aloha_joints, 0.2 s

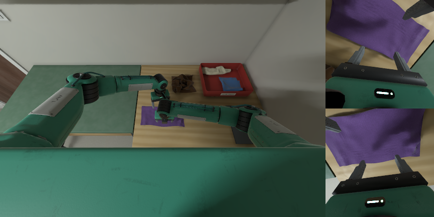R joints 45 19 -87 94 39 -80 79, 470 -12 54, 13 -1 -99, -2 -100 0, 85. L joints 65 10 -102 66 79 -69 -106, 582 17 62, -12 1 -99, -25 97 4, 85. Torso joints 821. Base. Head 0 60. Camera 123 0 815, 50 0 -87, 0 -100 0
[1.136, 0.178, -1.788, 1.146, 1.382, -1.205, -1.847, 0.77, 0.787, 0.334, -1.517, 1.640, 0.685, -1.402, 1.380, 0.77, 0.821, 0.000, 0.000, 0.000, -0.001, 1.046]

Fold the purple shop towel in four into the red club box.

[1.128, 0.161, -1.789, 1.119, 1.387, -1.199, -1.980, 0.77, 0.783, 0.319, -1.520, 1.625, 0.676, -1.398, 1.383, 0.77, 0.821, 0.000, 0.000, 0.000, 0.001, 1.046]
